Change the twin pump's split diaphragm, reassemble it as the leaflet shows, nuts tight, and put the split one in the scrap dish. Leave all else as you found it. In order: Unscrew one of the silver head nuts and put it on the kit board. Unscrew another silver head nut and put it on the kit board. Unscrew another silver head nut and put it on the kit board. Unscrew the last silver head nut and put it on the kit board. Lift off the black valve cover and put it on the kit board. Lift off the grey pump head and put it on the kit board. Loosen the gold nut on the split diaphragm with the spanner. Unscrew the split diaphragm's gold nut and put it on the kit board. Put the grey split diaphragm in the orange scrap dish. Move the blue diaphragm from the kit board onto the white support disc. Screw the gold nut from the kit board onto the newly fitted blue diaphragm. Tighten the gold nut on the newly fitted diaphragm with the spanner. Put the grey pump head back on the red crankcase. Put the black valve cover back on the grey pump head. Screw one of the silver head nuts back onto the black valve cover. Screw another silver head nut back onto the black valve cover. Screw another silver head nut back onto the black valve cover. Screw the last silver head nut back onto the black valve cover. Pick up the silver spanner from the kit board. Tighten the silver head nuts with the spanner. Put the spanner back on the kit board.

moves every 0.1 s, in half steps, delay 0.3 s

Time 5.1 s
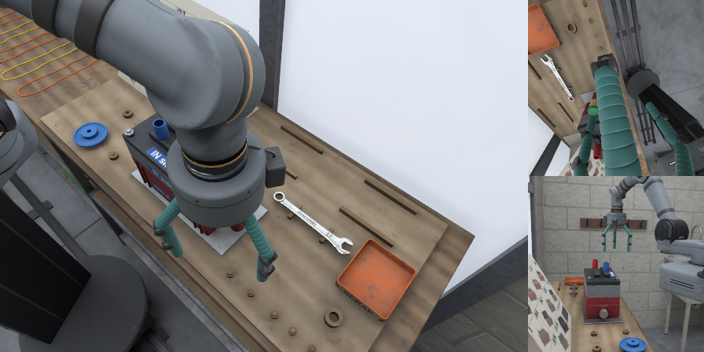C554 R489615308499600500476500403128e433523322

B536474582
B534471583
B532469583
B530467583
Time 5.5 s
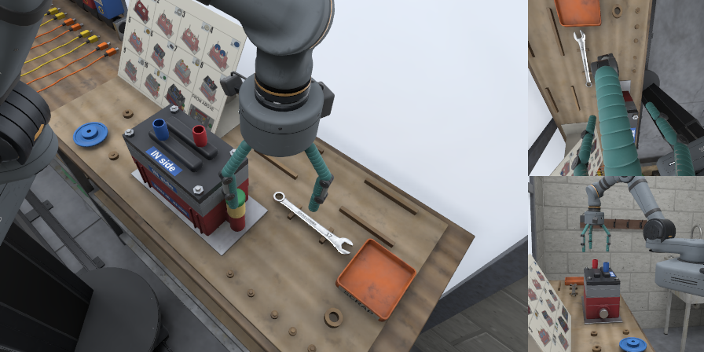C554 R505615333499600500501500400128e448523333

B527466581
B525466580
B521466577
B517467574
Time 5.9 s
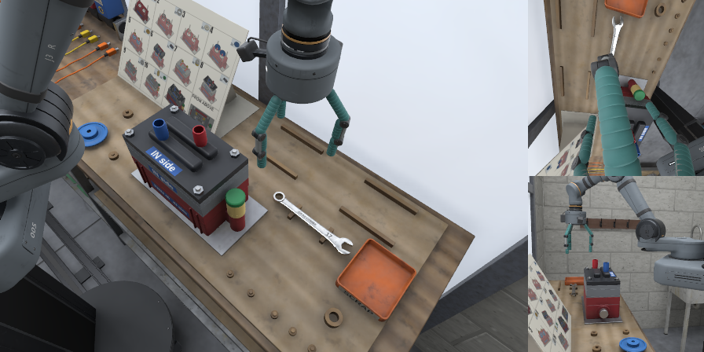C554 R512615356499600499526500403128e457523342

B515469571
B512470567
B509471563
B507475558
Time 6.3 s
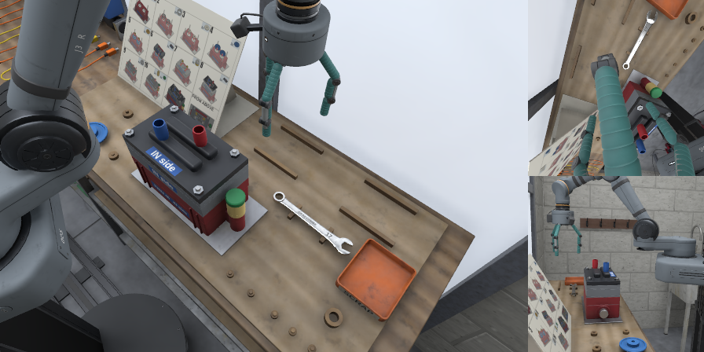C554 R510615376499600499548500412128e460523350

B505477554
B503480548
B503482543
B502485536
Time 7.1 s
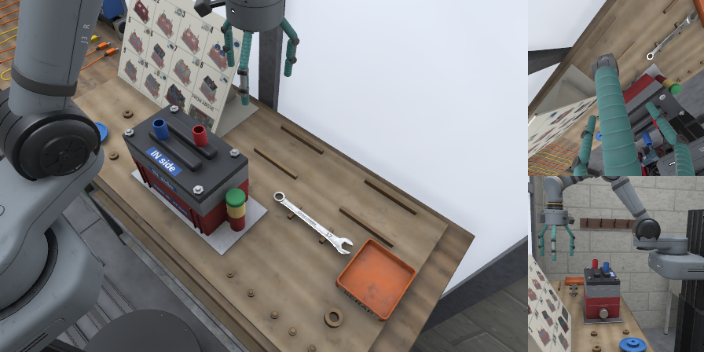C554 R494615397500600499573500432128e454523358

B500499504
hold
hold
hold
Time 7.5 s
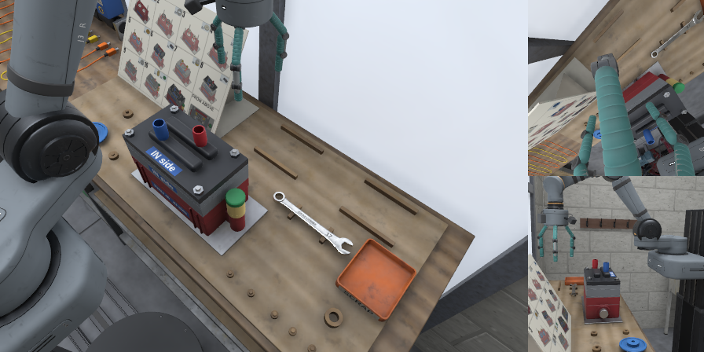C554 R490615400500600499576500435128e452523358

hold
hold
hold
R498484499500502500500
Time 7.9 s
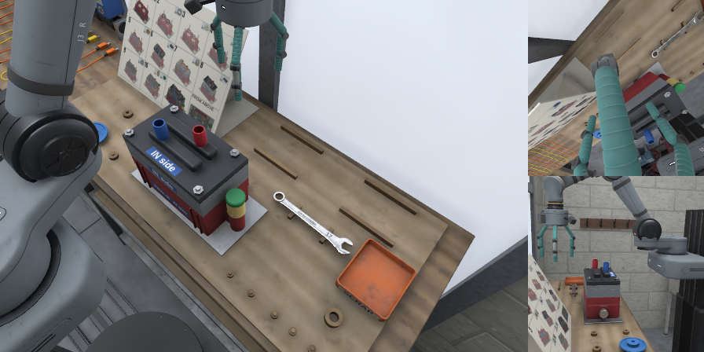C554 R490615400500600499576500435128e452523359

R494468498500508500488
R483466493500526500500
R469472486500546500476
R453478477500560500500
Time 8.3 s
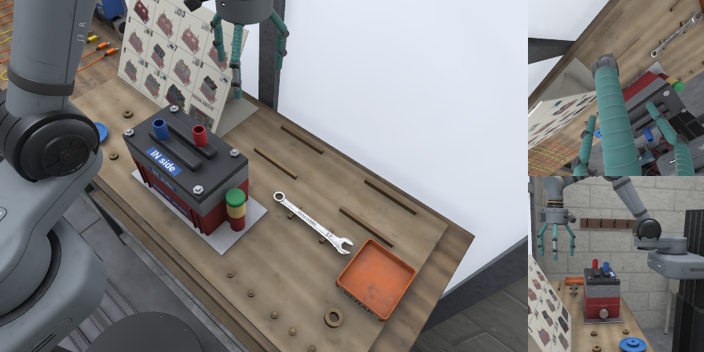C554 R490612400500600499575500434128e452522358

R440482471500564500473
R428488466500566500500
R423492464499566502477
R418498463499566502500
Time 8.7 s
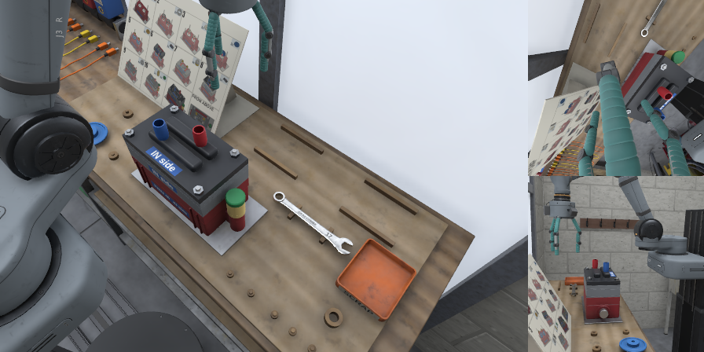C554 R482606396500600500546500411105e445519354

R417504461499566502483
R415508460499566502500
R415512460499566502478
R417516461499566502500
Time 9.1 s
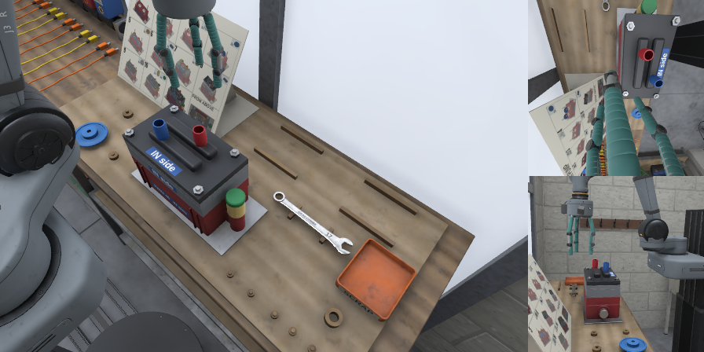C554 R465605388500600501497501400077e430514346

R423520464499566502481
R428524466499566502500
R434530472499564502481
R446534476499560502500
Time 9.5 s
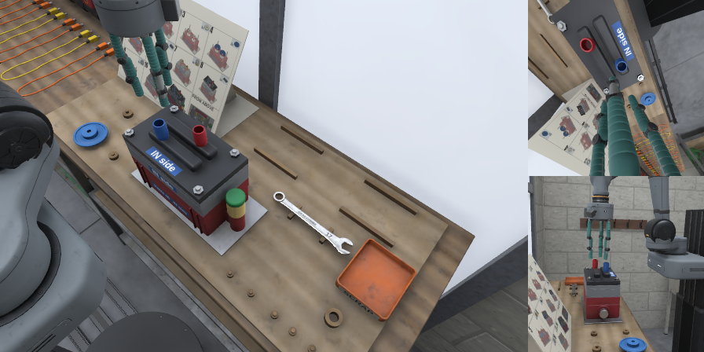C554 R446608380500600501448501414051e414511337

R462536483499552502500
R480534490499532502500
R493530496498512499500
R497518500
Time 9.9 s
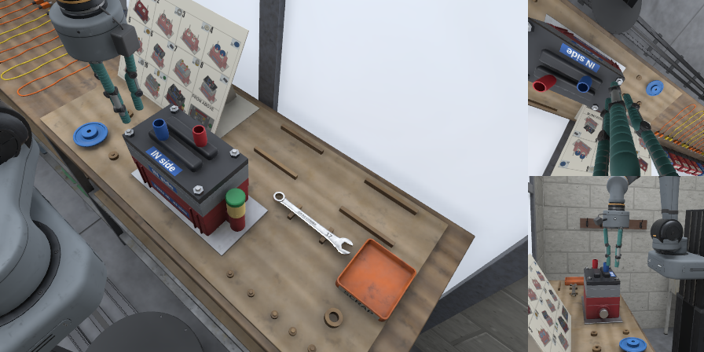C554 R432615374500600501415500447030e404511332

R498506499500500500500
hold
hold
hold
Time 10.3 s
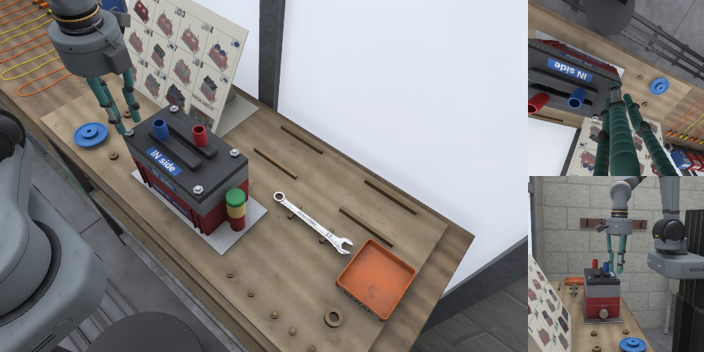C554 R430620373500600500410500456030e403511334

hold
hold
R500512500500508500500
R500522500500516500500
R502526501500516500500
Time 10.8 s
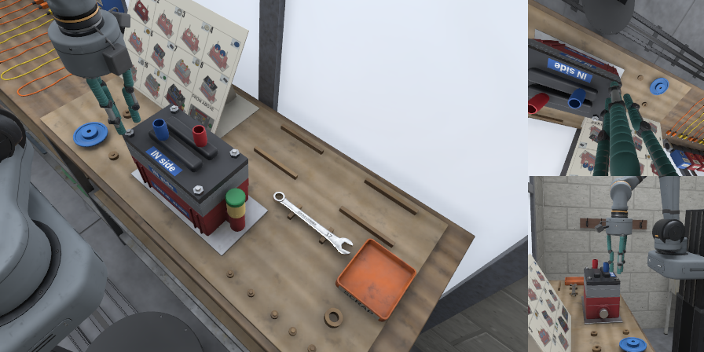C554 R430620373500600500410500456030e403511334

R500526500500514500500
R500524500e503506518
R500518500500504500500e498506514
R499508502e499502507
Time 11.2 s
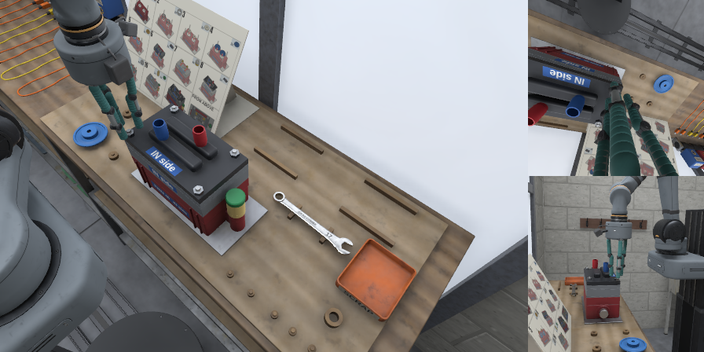C554 R431625373500600500406500465030e405512336

R500502500
hold
hold
R500500500500500500470
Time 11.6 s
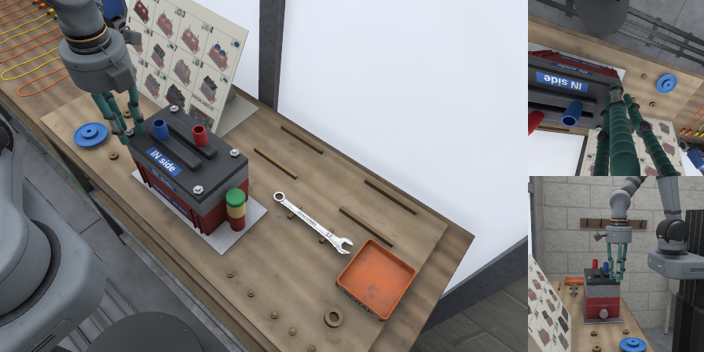C554 R430628373500600500405500468030e405513340

hold
hold
hold
hold
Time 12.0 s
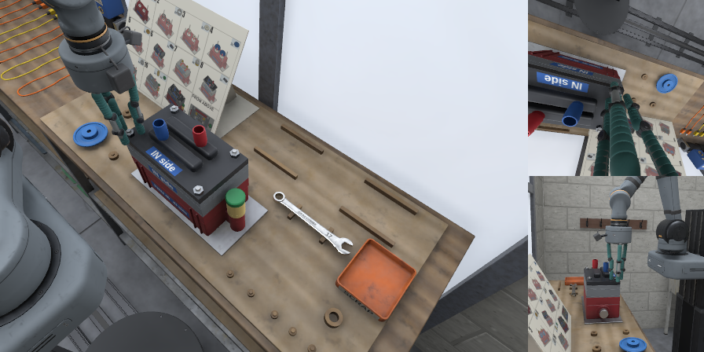C554 R431628373500600500405500468027e405512340

hold
hold
hold
hold
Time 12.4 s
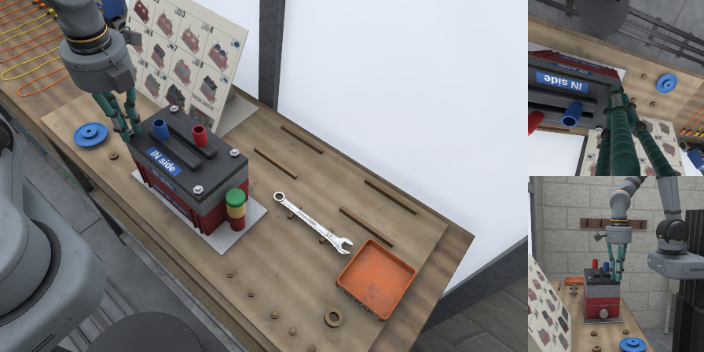C554 R430628373500600500405500468016e405513340

hold
R500500500500490500500
R500500500500478500500
R500500500500462500500e493502499
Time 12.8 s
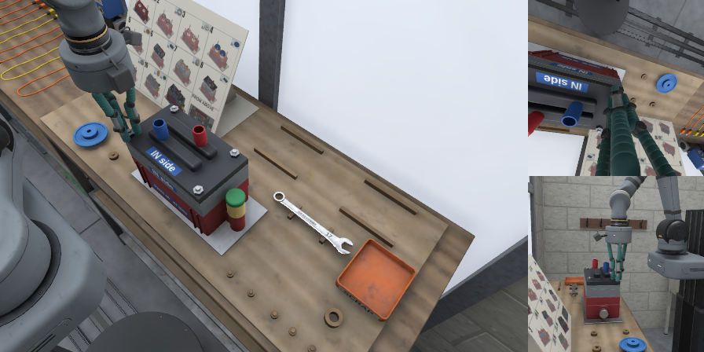C554 R430628373500600500405500468015e405513340

R502500501501446498500
R500500500501428498500
R502500501500414500500
R502500501500402500500e494500500
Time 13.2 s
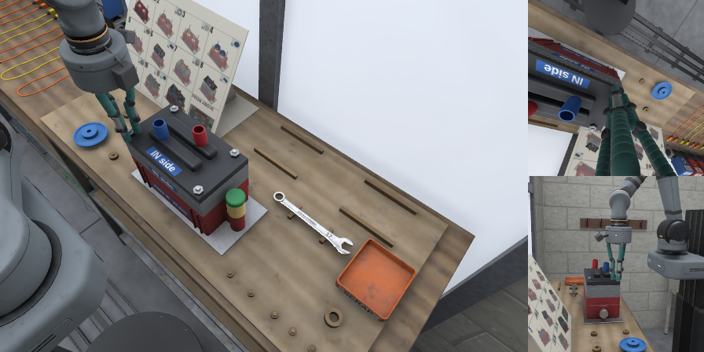C554 R430628373500600500414499449015e405513340

R502500501500394500500
R500500500500390497500
R502500501501388498506e494500498
R502500501500390500500
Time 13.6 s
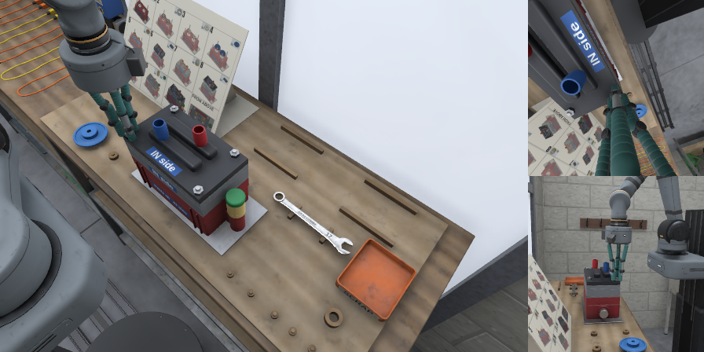C554 R430628373500600500465500406015e405513340

R500500500500390497500
R502500501498390499500e497500497
R502500501500390500500
R502500501500388500500
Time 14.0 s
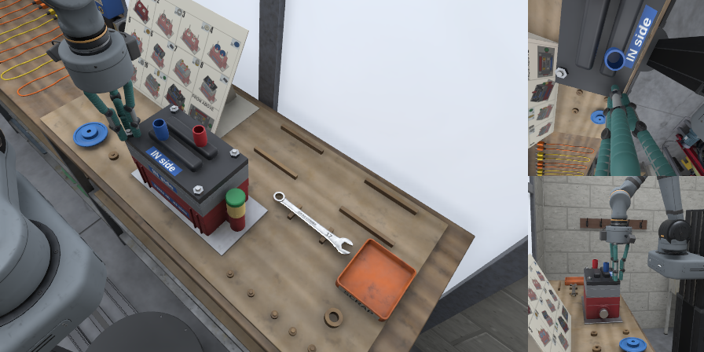C554 R430628373500600500547500412016e405513340

R502500501498390499500e499500502
R502500501498390499500
R500500500501388498500e496500502
R502500501500390500500
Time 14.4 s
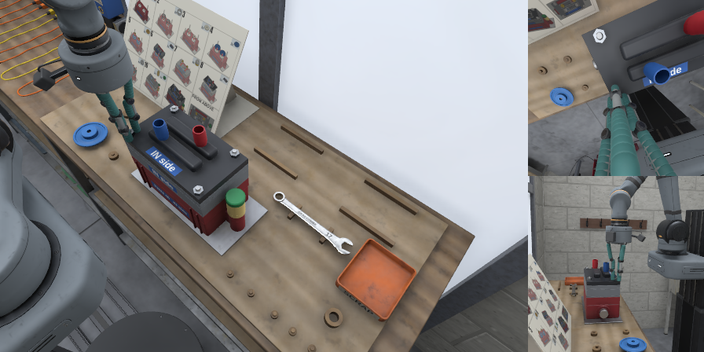C554 R430628373500600500597500476016e405513339

R500500500498390499500
R502500501500390497500e497502497
R502500501500388500500
R500500500501390498500e497502500
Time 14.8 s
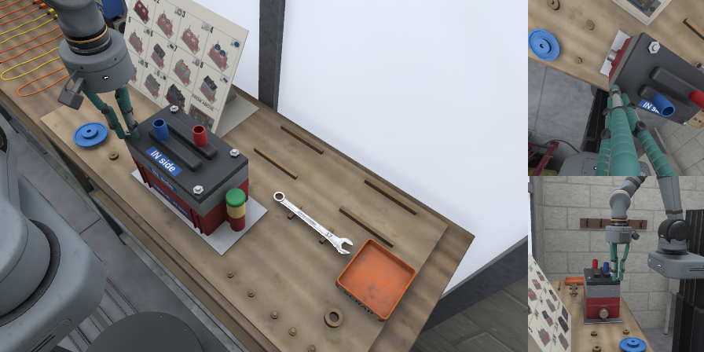C554 R430628373500600500583500556016e405513340

R502500501501392498500
R500500500500388497500
R502500501498396499500
R502500501500436500500
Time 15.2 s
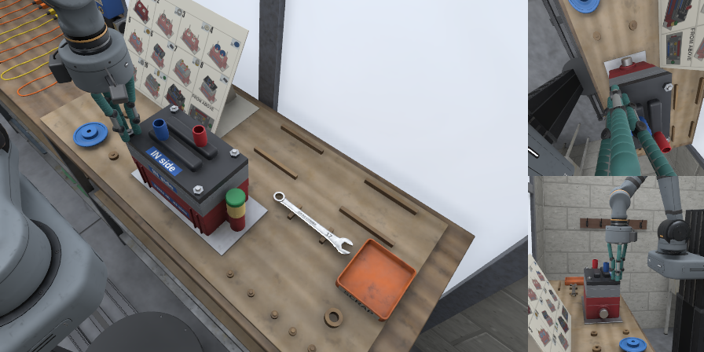C554 R430628373499600500513500599016e405513340

R502500501500478500500
hold
hold
R500498500500512500511
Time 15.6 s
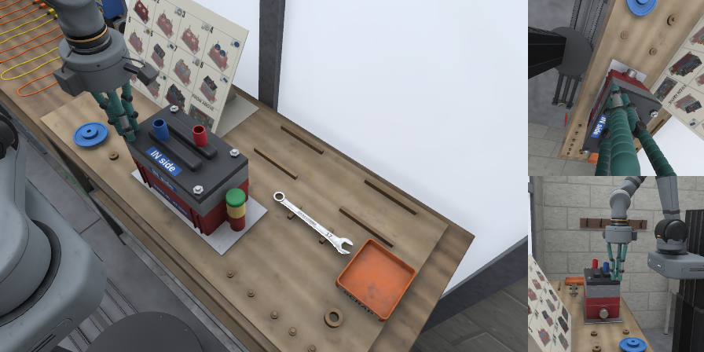C554 R430628373500600500454500589016e406512339

R500498500500528500500
R500496500500562500500
R500496500500598500500
R498498499500614500500
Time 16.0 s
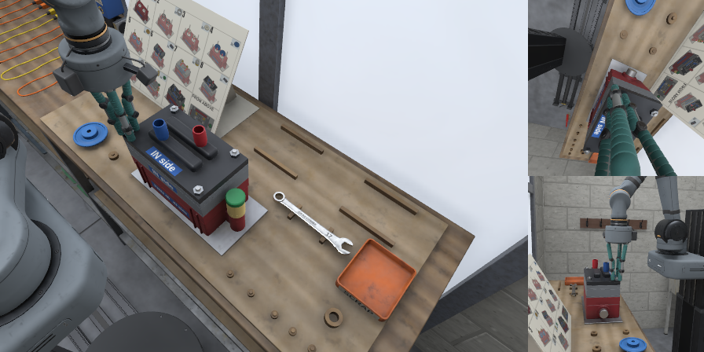C554 R431628373500600500460500591020e406512339

R501500498500618500500
R500500500500618500500e489506501
R500500500500616500500
R498500499500618500500
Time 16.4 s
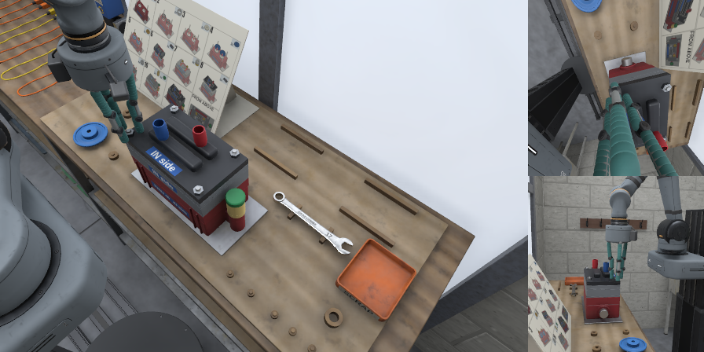C554 R430627373500600500531500595027e405512339

R500500500500618500500
R502500501502618501500
R500500500502618501500
R500500500500618500500
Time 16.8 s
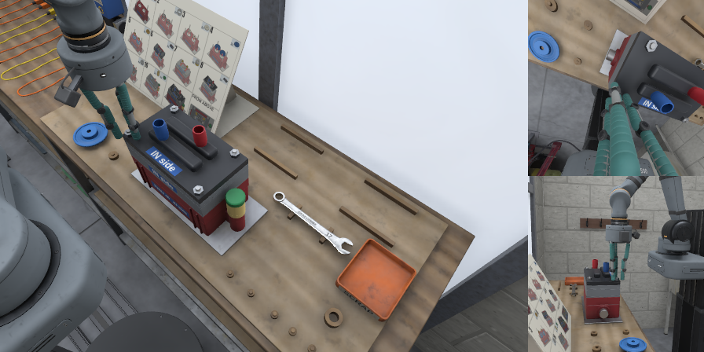C554 R430627373500600500594500535027e403513339

R500500500500616500500
R500500500500616500500
R500500500500618500500
R500500500500618500500
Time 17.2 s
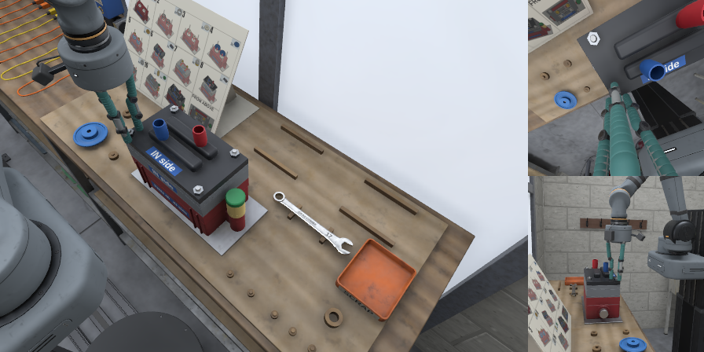C554 R431627373500600500586500448027e403514339

R500500500500618500500
R500500500500618500500
R500500500503618500500
R500500500503618500500
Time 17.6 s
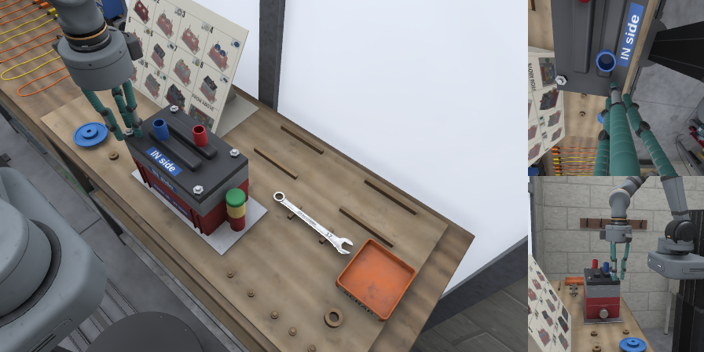C554 R431627373500600499513500401027e402514339

R498500499500618500500
R499500502499618502500
R500500500500614500500
R500502500500588500500
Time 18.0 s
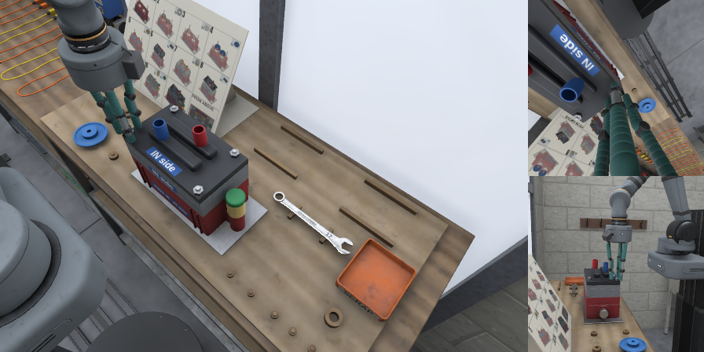C554 R431627373500600500430500428027e402514339

R500502500500560500485
R500502500500536500500
R500502500500512500500
R500502500500460500500e496508499
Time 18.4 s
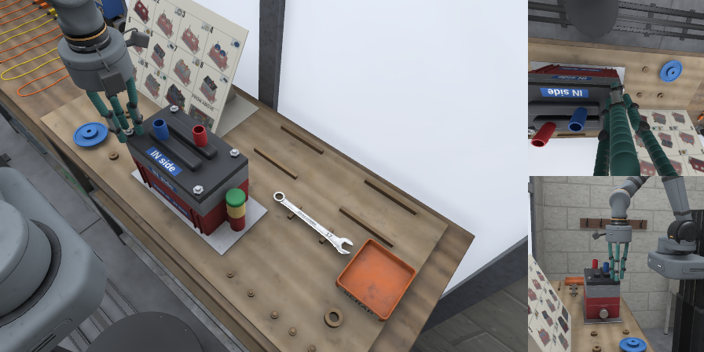C554 R430628373500600500400500495027e401515339

R500502500500410500500
R500502500501386498500
R500502500500384500500
R500502500498384499500
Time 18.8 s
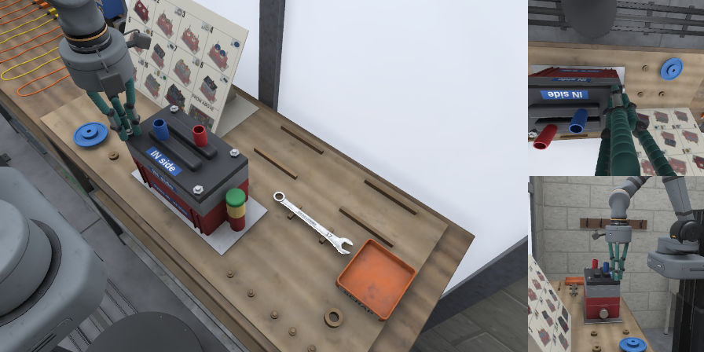C554 R430628373500600500401499484016e401515339

R500502500500384497500
R500502500500384500500
R502502501500386500500
R502502501500384500500
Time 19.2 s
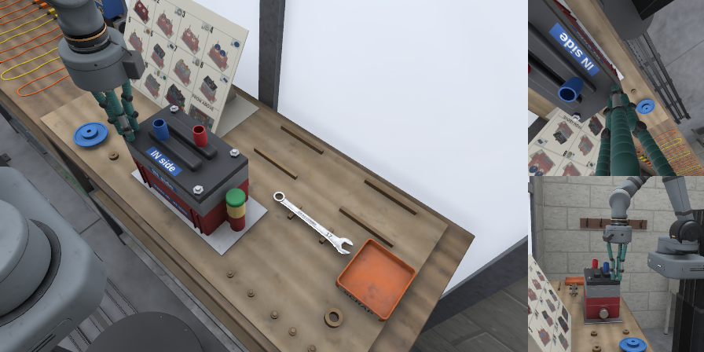C554 R430628373500600500450500414016e401515339

R502502501498384499500
R502502501498384499500
R502502501500384500500
R502502501500386500500
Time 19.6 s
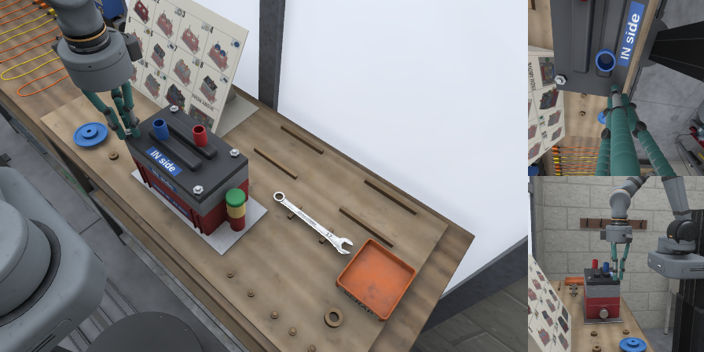C554 R430628373500600500534500406016e402514339

R502502501498384499500
R502502501498384499500
R502502501500384500500e498502499
R502502501500384500500
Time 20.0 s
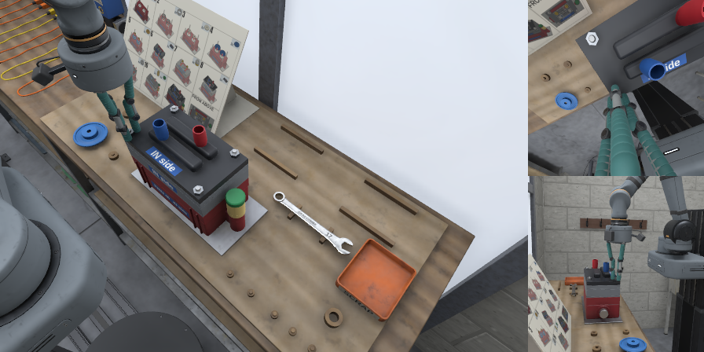C554 R430628373500600500594500466016e403514340

R500502500500382497500
R502502501500384497500
R502502501500386500500
R502502501500386500500
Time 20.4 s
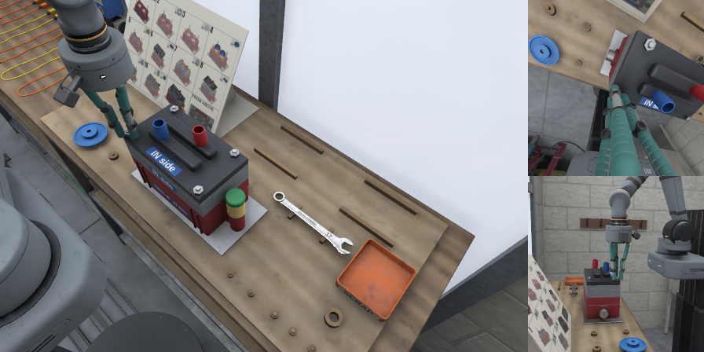C554 R430628373500600500586500551016e403514340

R502502501498384499500
R502502501498386499500
R502502501500394500500
R500502500501432498500
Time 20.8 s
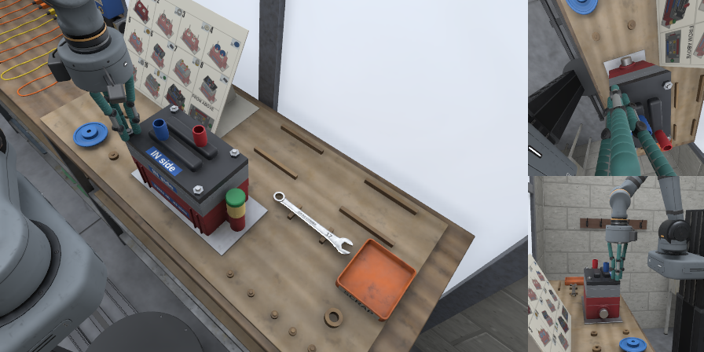C554 R430628373500600500515500599016e404513339

hold
hold
hold
R502500501500510500511
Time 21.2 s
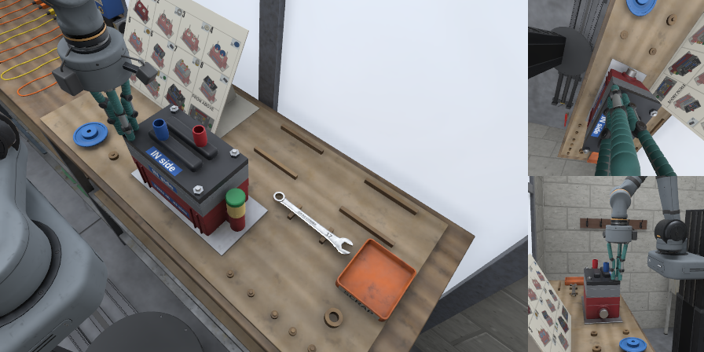C554 R430628373500600500454500589016e405512339

R502500501500526500500
R502498501500564500500
R500496500500600500500e487502502
R498496499502614501500
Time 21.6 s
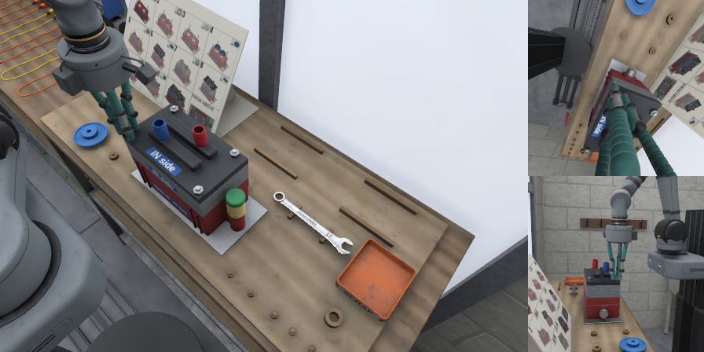C554 R430628373500600500459500591018e405512339

R498498499502616501500
R503500500500618500500
R502500501499618502500
R500500500500618500500
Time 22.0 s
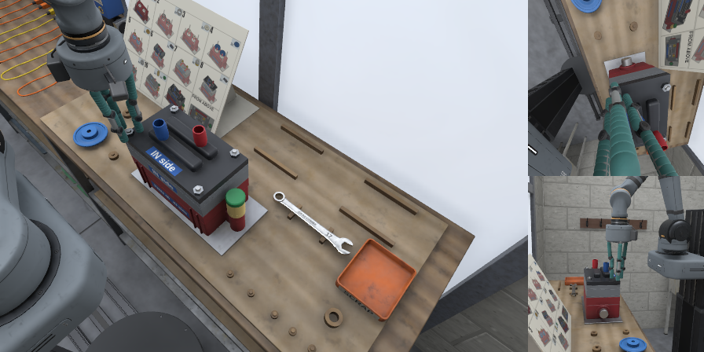C554 R430627373500600500531500595027e404513339

R498500499500618500500
R500500500502618501500
R500500500502616501500
R500500500500616500500
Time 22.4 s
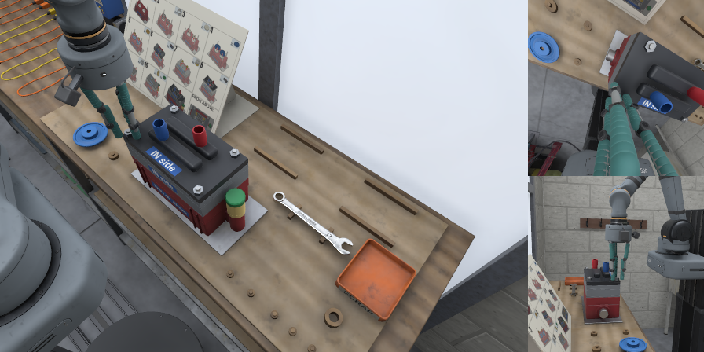C554 R431627373500600500594500534027e403513339

R500500500500618500500
R500500500500618500500
R500500500500618500500
R500500500502618501500
